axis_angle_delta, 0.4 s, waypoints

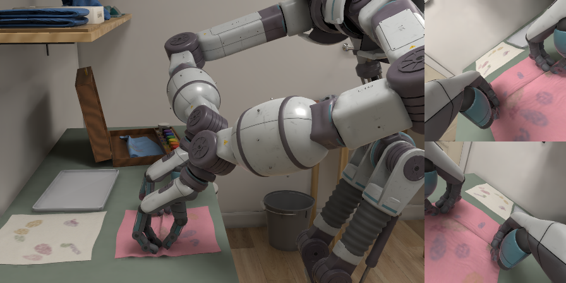R 591 199 18, 0 0 -100, 100 1 0, 4, tips 23 52 148, 29 72 151, 6 80 152. L 597 386 17, -1 0 -100, -100 8 1, 3, tips 23 -52 148, 30 -72 151, 6 -79 152. Base. Camera 591 1367 553, -10 -95 -29, -99 11 0

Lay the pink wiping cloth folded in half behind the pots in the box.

right position: 0.0 0.0 0.0; gripper: 0.0; thumb: 0.0 0.5 0.0; index: 0.0 -0.6 0.0; middle: 0.0 -0.6 0.0
left position: 0.0 0.0 0.0; rotation: -0.52 -0.84 0.12 0.1; gripper: 0.8; thumb: 0.0 0.3 0.2; index: 0.0 -0.1 0.1; middle: 0.0 0.1 0.1
base: 0.0 0.0 0.0
